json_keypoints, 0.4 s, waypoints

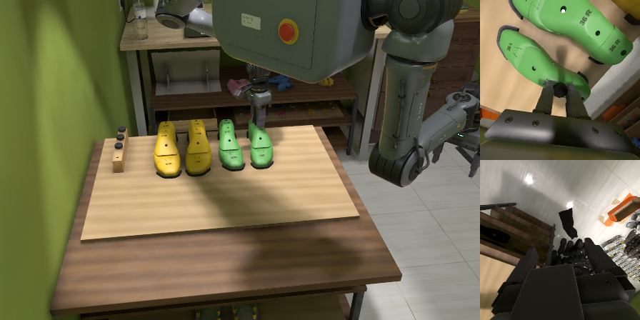R 425 -277 162, 0 0 -100, 0 -100 0, 94. L 319 368 107, 0 0 -100, 33 94 0, 26. Base. Camera -768 -568 892, 61 57 -55, 68 -73 -1
{"right": {"points": [424.7, -276.5, 282.4, 424.8, -219.6, 162.4, 424.8, -333.6, 162.4]}, "left": {"points": [318.7, 368.1, 227.1, 326.4, 390.0, 107.1, 311.2, 346.3, 107.1]}, "base": [0.0, 0.0, 0.000]}

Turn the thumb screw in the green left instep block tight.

{"right": {"points": [424.6, -276.5, 281.7, 424.6, -219.5, 161.7, 424.5, -333.5, 161.7]}, "left": {"points": [317.8, 368.4, 227.0, 327.6, 371.2, 107.0, 308.2, 365.2, 107.0]}, "base": [0.1, 0.2, -0.001]}
